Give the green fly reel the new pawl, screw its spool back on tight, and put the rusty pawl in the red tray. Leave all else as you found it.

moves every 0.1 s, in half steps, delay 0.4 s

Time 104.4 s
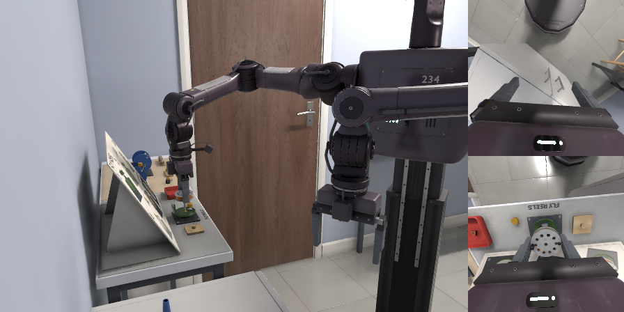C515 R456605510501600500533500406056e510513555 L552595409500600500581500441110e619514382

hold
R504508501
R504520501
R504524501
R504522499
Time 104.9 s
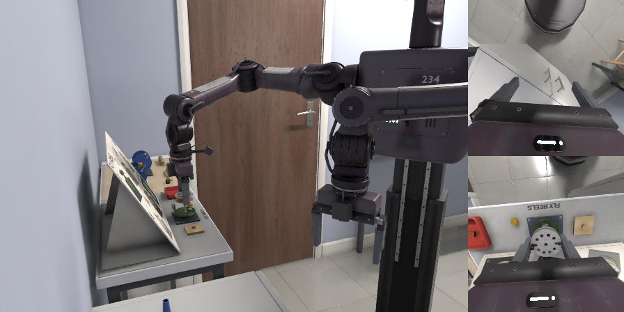C515 R456606510501600500533500406056e510513555 L552595409500600500581500441110e619514382

R504516499
R504510501
R504506501
R504504501
hold
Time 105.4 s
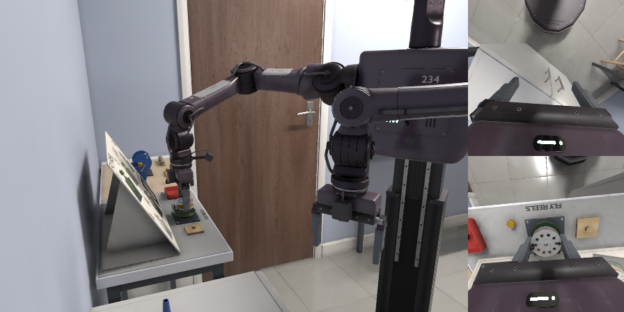C515 R456612510501600500533500406056e509514554 L552595409500600500581500441110e619514382

hold
R504500501500500500510
hold
hold
hold
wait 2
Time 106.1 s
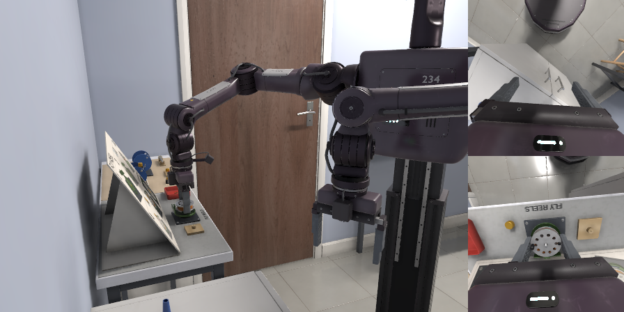C515 R456613510500600500533500406056e509515554 L552595409500600500581500441110e619514382

R503488499
R502472501
R504460501
R504456501
R503460503500478500460
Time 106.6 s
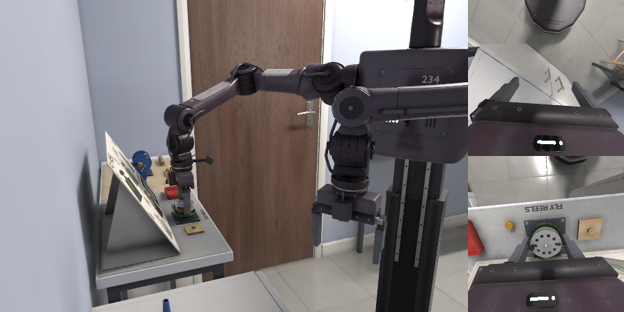C515 R456613510501600500533500406066e509515554 L552595409500600500581500441110e619514382

R504470514500438500500
R506480523500410500500
R505488531499400502500e511486512
R505492539499400502500
R504494541500400500500
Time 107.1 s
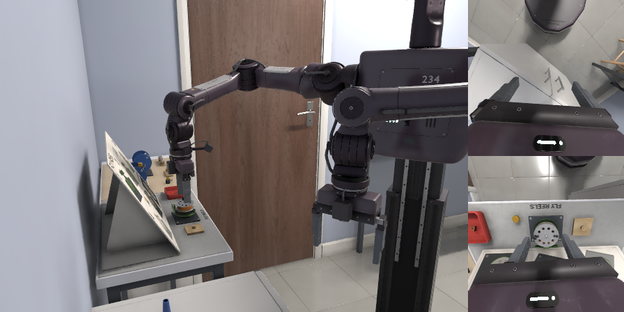C515 R456603510500600500545500411066e510512555 L552594409500600500581500441110e619513382

R506498542500400500500
R506502542500400500500
R505508539500400500500
R506516535500400500500
R506524529500400500500
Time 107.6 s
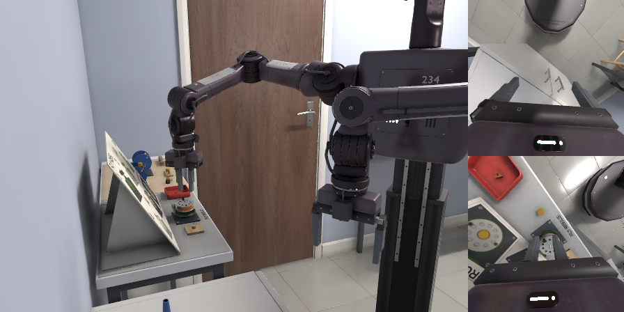C515 R457601520500600500599500485026e514505558 L552594409500600500581500441110e619514382

R504528520499400502500
R502526513499400502500
R504524508500400500500
R505522506500400500500
R503518503500400500500
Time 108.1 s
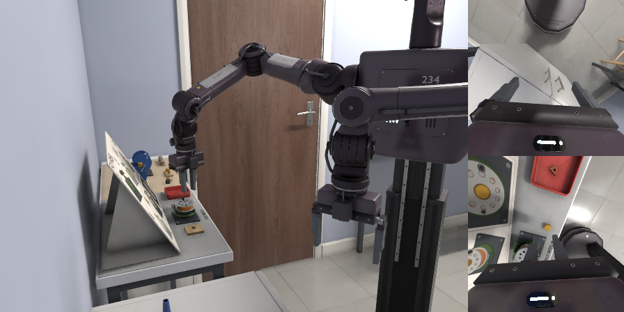C515 R458606529501600500569500572026e516499559 L552594409500600500581500441110e619514382

R502510501499424502500
R502504501497464501500
hold
R504496501500500500500
hold
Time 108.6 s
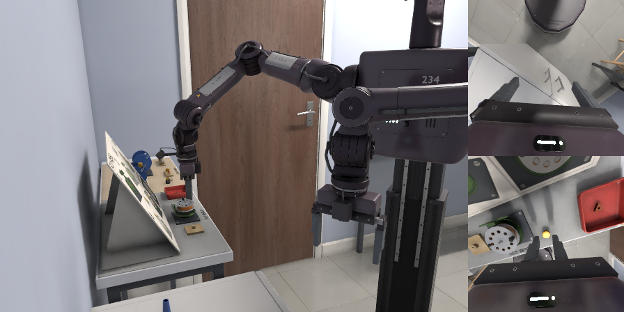C515 R458613531500600500483500599026e514498556 L552595409500600500581500441110e619514382

hold
R504510501
R503522503
R503524503
R504520501
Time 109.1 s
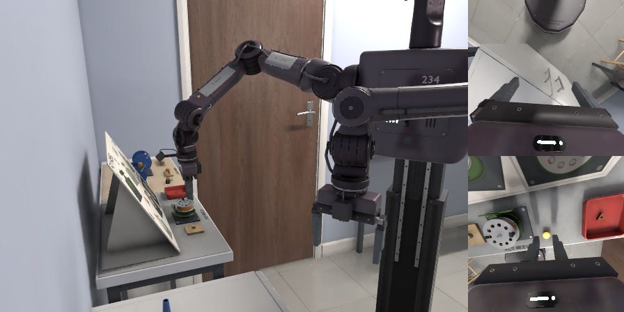C515 R458613531500600500474500597026e514498555 L552594409500600500581500441110e619514382

R504514499
R504508499
hold
hold
R504498501500500500474
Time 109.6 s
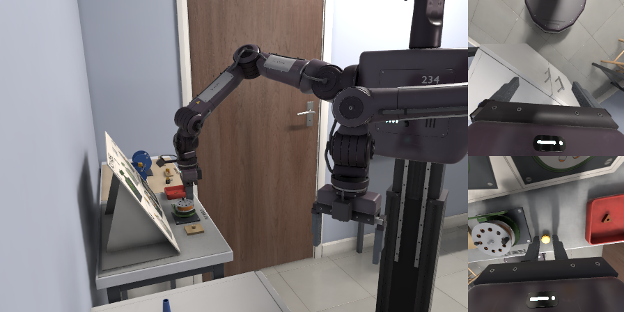C515 R458618531500600500474500597026e512501555 L552595409500600500581500441110e619514382

hold
hold
hold
hold
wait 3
R502488501
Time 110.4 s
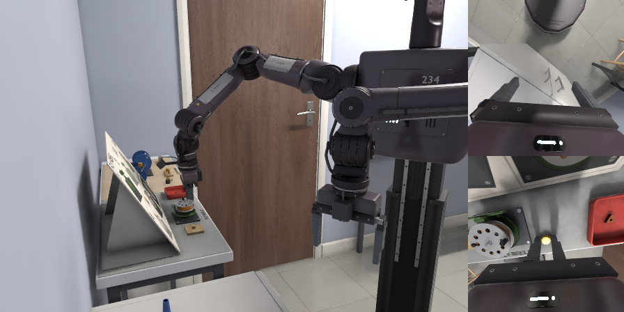C515 R458619531501600500474500597017e512502555 L552595409500600500581500441110e619514382

R502478501
R504464501
R504452499500494500500e511480505
R503452499500460500500e508478500
R503456497500424500500e504474493
R504458489500408500500
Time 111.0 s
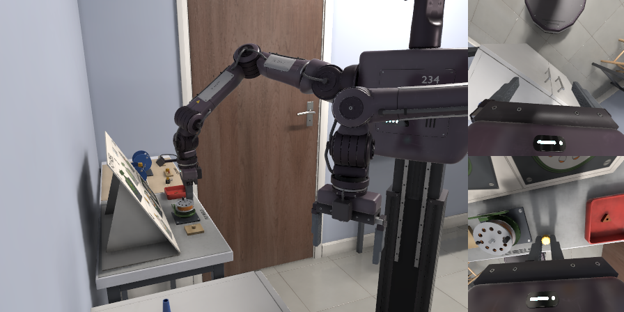C515 R458617531501600500474500597016e513500555 L552595409500600500581500441110e619514382

R502460480500408500500
R501466469500408500500
R500474460500408500500
R501486454498406499500
R501494454498406499500
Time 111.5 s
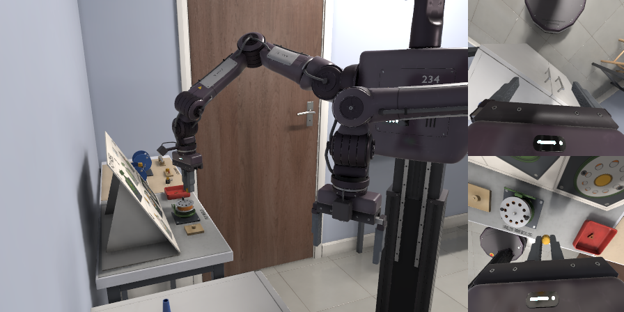C515 R458604529500600500426500567016e515492554 L552594409500600500581500441110e619514382

R500500458500408500500
R499502462499408502500
R502504467497408501500
R502506473500406500500
R501508484500406500500e488472431
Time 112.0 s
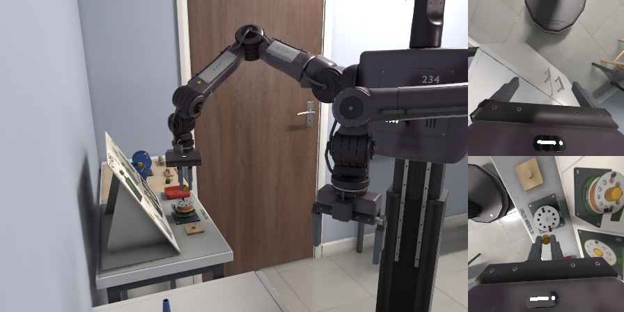C515 R457600517501600500401501485016e513486547 L552595409500600500581500441110e619514382

R502510492500414500500e490462409
R505506497500448500500e495476436
R504500499497482501500
hold
hold
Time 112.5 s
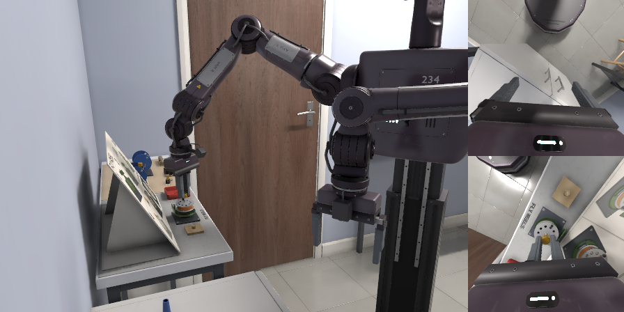C515 R456603510500600500450500413016e510481534 L552595409500600500581500441110e619514382

hold
hold
R501496498
hold
hold
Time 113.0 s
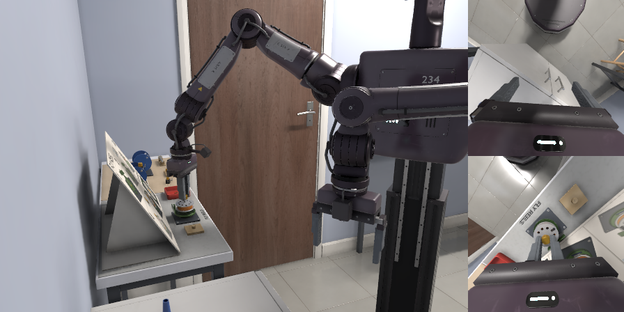C515 R457604510500600499464499407016e510477527 L552594409500600500581500441110e619514382

hold
R501500503
R501506503e491506482
R502508501e491506476
R502506501e493506483
R504506501
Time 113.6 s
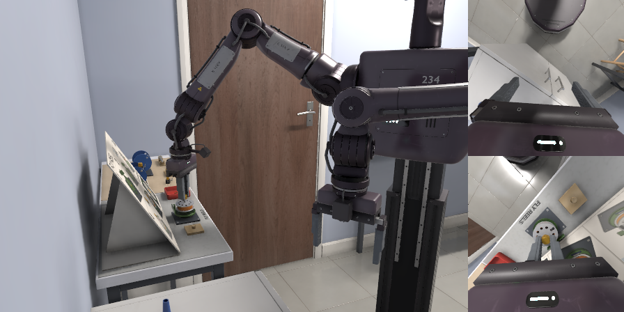C515 R456604510500600499464499407016e509478527 L552594409500600500581500441110e619514382

R504506501
R502506501
hold
R502502501500500500500
hold
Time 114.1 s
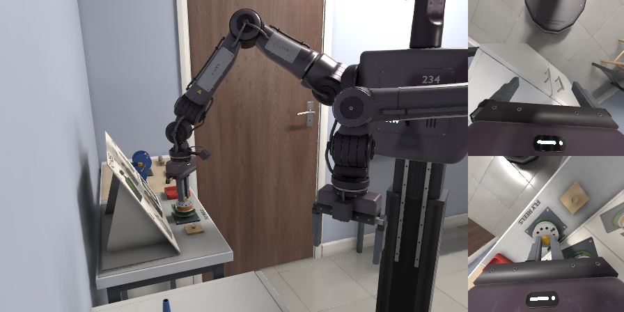C515 R456606510500600500464500407016e508478524 L552595409500600500581500441110e619514382

R502502501500506500500
R502502501500544500500
R502502501500584500500
R504502501500600500500
R504502501500604500500
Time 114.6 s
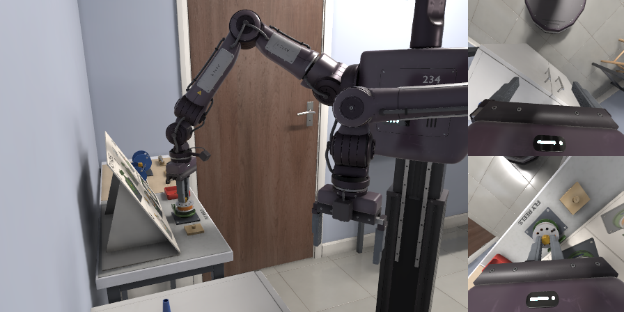C515 R456606510500600500463500407016e508478523 L552594409500600500581500441110e619514382

R504502501500606500500
R504500499500604500500
R503500499500604500500
R503500499500604500500
R503500499500606500500
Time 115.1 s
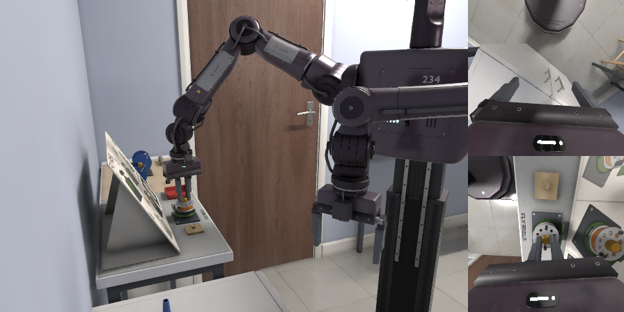C515 R456606510500600500407500463016e508482532 L552594409500600500581500441110e619514382

R503500499500606500500
R503500499500604500500
R503500499499604502500
R503500499499606502500
R501500498500606500500
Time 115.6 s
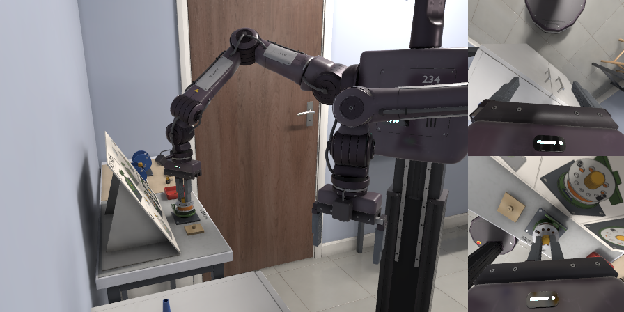C515 R457606510500600500418500558016e508489542 L552594409500600500581500441110e619514382

R501500498500604500500
R501500498499604502500
R501500498499606502500
R501500498500606500500
R501500498500604500500
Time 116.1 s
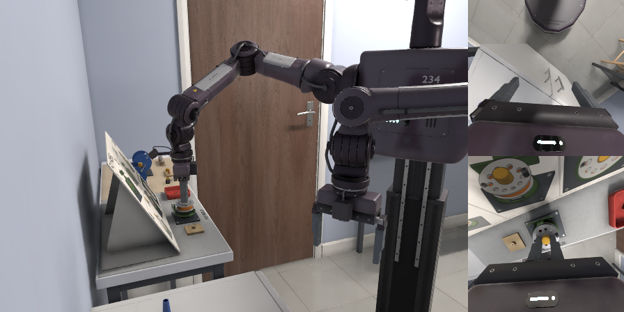C515 R457606510501600500503500600016e509498548 L552594409500600500581500441110e619514382

R500500500501604503500
R500500500502604501500
R500500500500604500500
R500500500499604502500
R500500500500606500500
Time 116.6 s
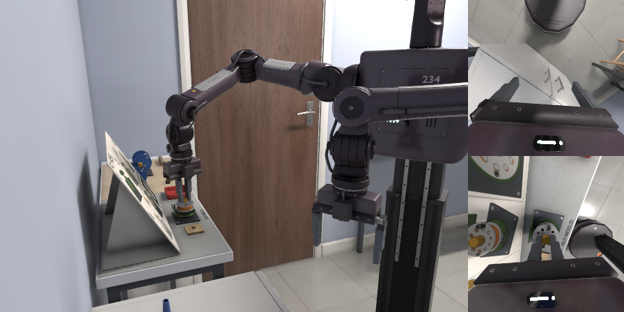C515 R457606509500600500586500552016e509505552 L552594409500600500581500441110e619514382

R500500500500606500500
R500500500499604502500
R500498500499604502500
R501496503500604500500
R501494503500606500500
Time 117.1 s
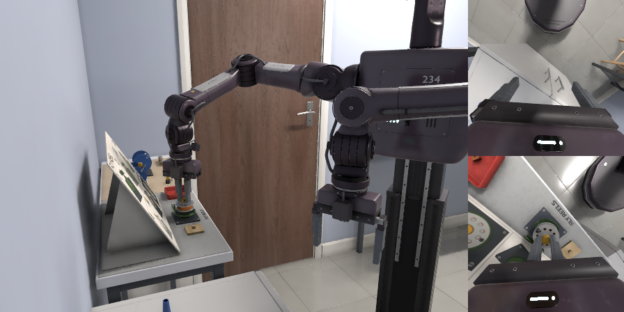C515 R456606509501600500590500457016e509508553 L552594409500600500581500441110e619514382

R502492501499606502500
R502490501499604502500
R502490501500596500500
R502488501499560502500
hold
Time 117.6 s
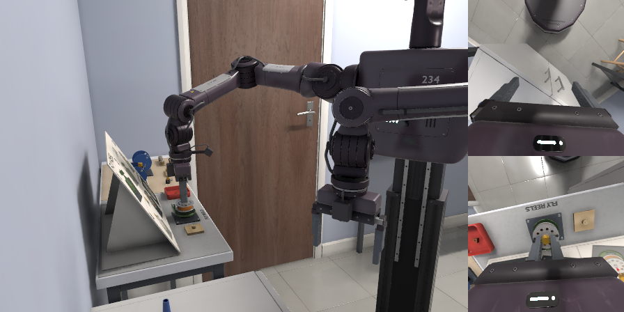C515 R456606510501600500513500401016e509510553 L552595409500600500581500441110e619514382

hold
hold
R503492499
R504496499500500500510
R504496499500500500505
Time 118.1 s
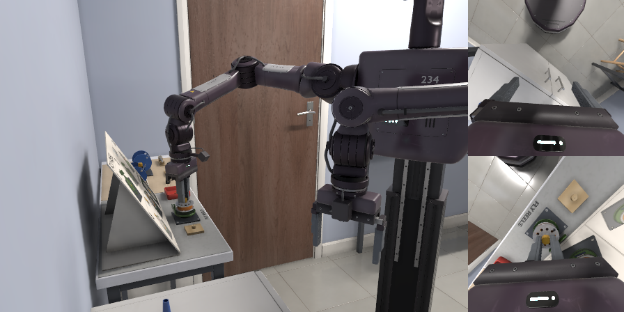C515 R456606510500600500458500409016e510509554 L552594409500600500581500441110e619514382

hold
hold
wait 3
R504498499
hold
hold
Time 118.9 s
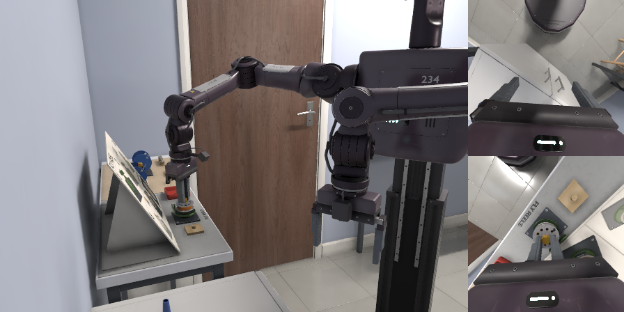C515 R456606510500600500458500409016e510510554 L552595409500600500581500441110e619514382

hold
hold
R506498502
R507500504
hold
hold
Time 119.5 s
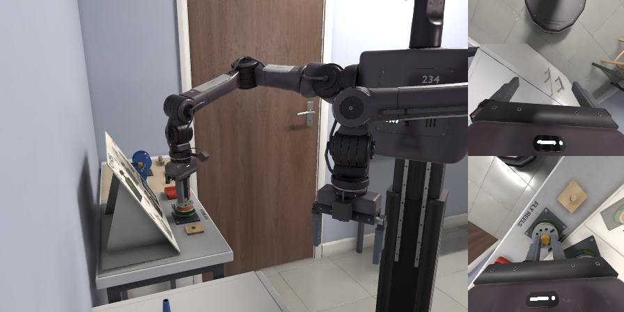C515 R456606510500600500458500409021e510510554 L552595409500600500581500441110e619514382

hold
R504490501
R504482501500494500500
R504486499499456502500
R504494499499416502500
R504498501500398500500
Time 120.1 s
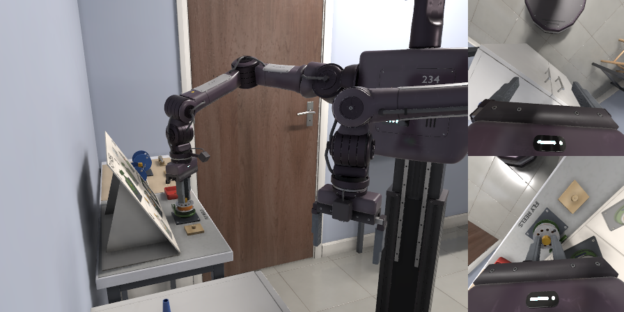C515 R456606510501600500458500409021e510510554 L552595409500600500581500441110e619514382

R501498503500396500500
R504498501500396500500
R504498501500396500500
R504498501500396500500
R504498501499398502500
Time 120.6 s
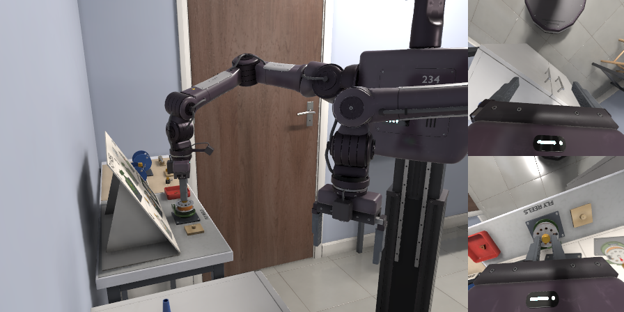C515 R456604510500600500519500402021e510508554 L552594409500600500581500441110e619514382

R506498502499396502500e498488493
R506498502500396500500
R504496501500396500500
R502496501500396500500
R503498503500396500500
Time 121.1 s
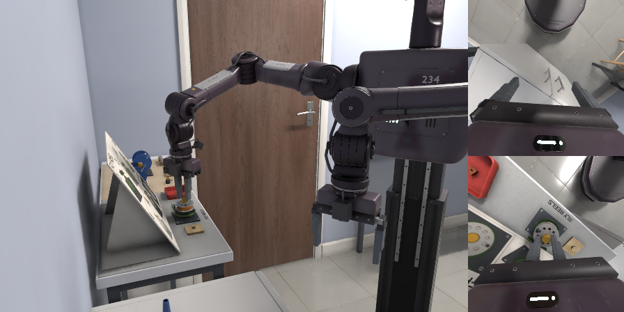C515 R456605510500600500593500463021e510506553 L552595409500600500581500441110e619514382

R503498503500396500500
R506498502499396502500e496476484
R506496502497396501500
R504496501498396499500
R504498501500396500500
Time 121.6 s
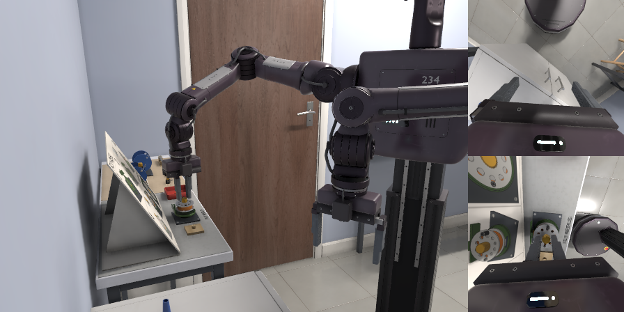C515 R456605510501600500581499558021e509502551 L552595409500600500581500441110e619514382

R504498501500396500500
R504496501500396500500
R504496501499398502500
R504498501497396501500
R504498501498396499500
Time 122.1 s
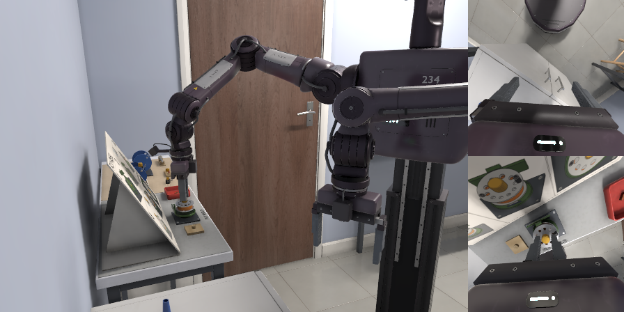C515 R456605510501600500485500599021e509493545 L552595409500600500581500441110e619514382

R504496501500396500500
R504496501500396500500
R502498501500396500500
R502498501500396500500
R504498501499398502500
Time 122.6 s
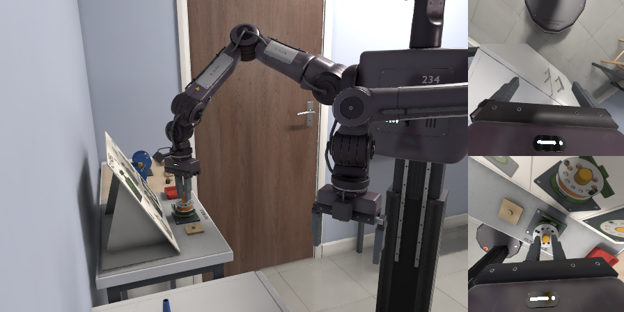C515 R456605510500600500413500550021e509486540 L552594409500600500581500441110e619514382

R504496501498398499500
R504496501498396499500
R502498501500396500500
R504500501500404500500
R502504501500440500500
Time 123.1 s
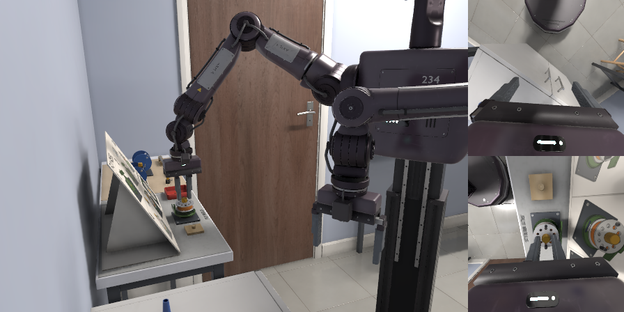C515 R457605510500600500411500455021e509479529 L552595409500600500581500441110e619514382

R502508501
R502504501499498502500
hold
R504498501
R504498501500502500479
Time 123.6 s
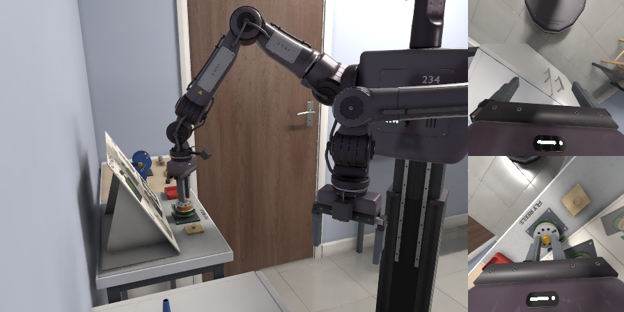C515 R456606510501600500468501405021e508477518 L552595409500600500581500441110e619514382

hold
R502498501500500500500
hold
R504498501500506500500
R504498501500544500500
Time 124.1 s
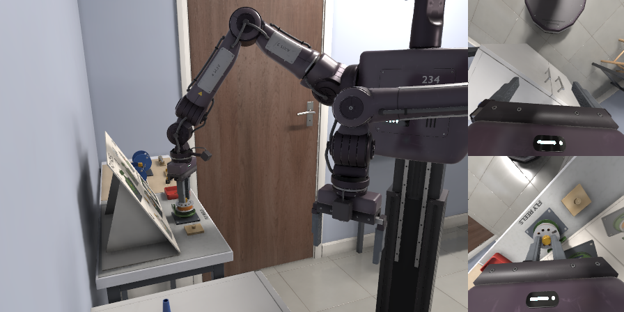C515 R456606510500600500467500406018e508477519 L552594409500600500581500441110e619514382

R504498501500584500500
R504498501500602500500
R504498501500604500500
R504498501500602500500
R504498501500604500500
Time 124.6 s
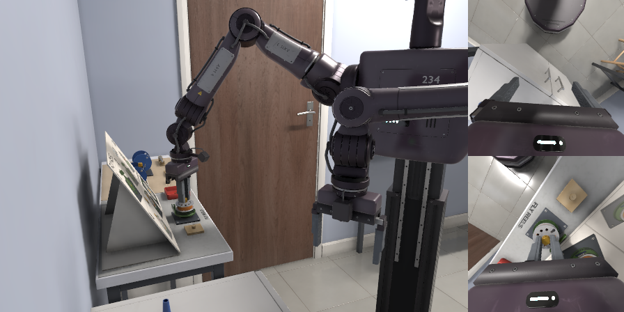C515 R456606510500600500446500416016e508477520 L552595409500600500581500441110e619514382

R504498501500604500500
R504498501500604500500
R504498501500604500500
R504498501500604500500
R504498501500604500500
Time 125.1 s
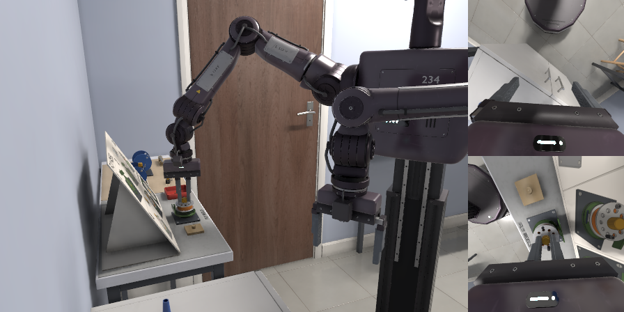C515 R456606510500600500400500499016e508482532 L552595409500600500581500441110e619514382

R504498501500604500500
R504498501500604500500
R504498501500604500500
R504498501500604500500
R504498501500604500500
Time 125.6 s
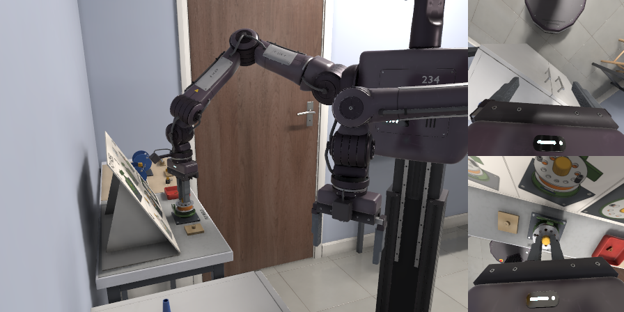C515 R456606510500600500445500584016e509490542 L552595409500600500581500441110e619514382

R504498501500604500500
R504498501500604500500
R504498501500604500500
R504498501500604500500
R504498501500604500500
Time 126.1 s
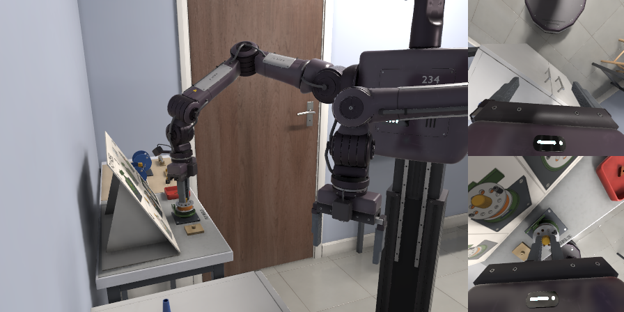C515 R456606510500600500541500591016e509499549 L552594409500600500581500441110e619514382

R504498501500602500500
R504498501500604500500
R504498501500604500500
R504498501500604500500
R504498501500604500500
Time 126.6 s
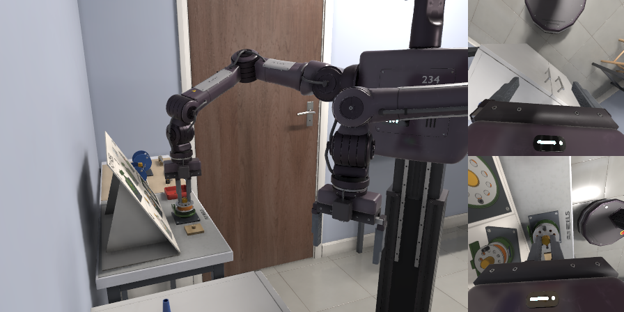C515 R456606510500600500599500515016e510504552 L552594409500600500581500441110e619514382

R504498501500604500500
R504498501500604500500
R504498501500604500500
R504498501498604499500
R504498501498604499500
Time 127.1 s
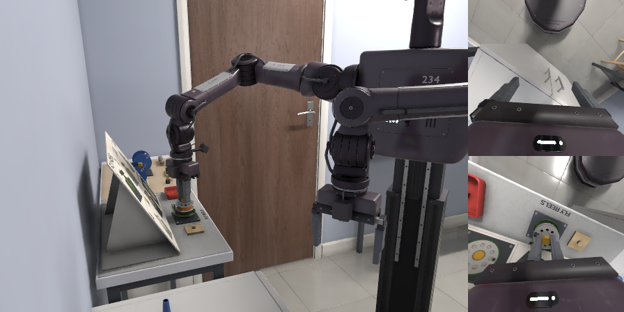C515 R456606510500600500567500425016e510507553 L552594409500600500581500441110e619514382

R504498501500598500510
R504498501500560500505
R504498501500520500500
hold
hold
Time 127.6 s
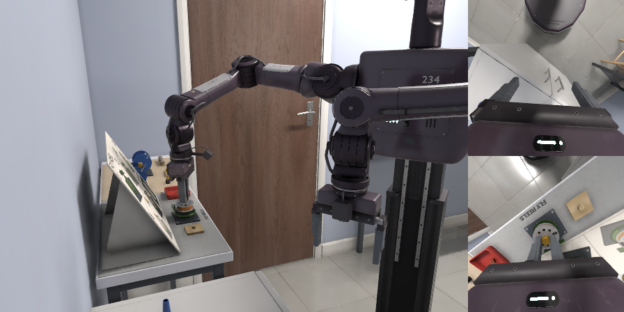C515 R456606510500600500466500406016e510510554 L552595409500600500581500441110e619514382

hold
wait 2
R504490501
R504484501500492500500
R504488501500456500500
R504494501498418499500
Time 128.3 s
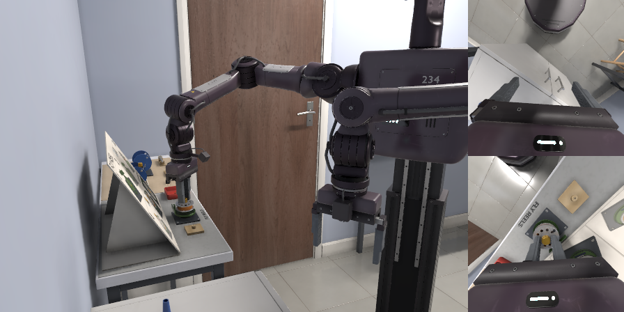C515 R456606510500600500458500409021e510510554 L552595409500600500581500441110e619514382

R504498501498400499500
R504498501499396502500
R504498501499396502500
R504496501500394500500e496494492
R504498501500396500500
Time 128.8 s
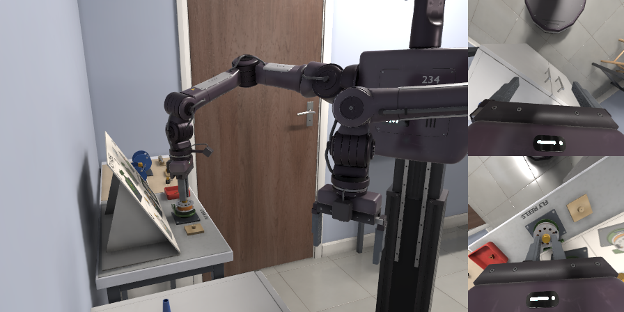C515 R456604510501600500499500400021e510509554 L552595409500600500581500441110e619514382

R504498501500396500500
R504496501499396502500
R504498501499396502500
R504498501500396500500
R504498501500396500500
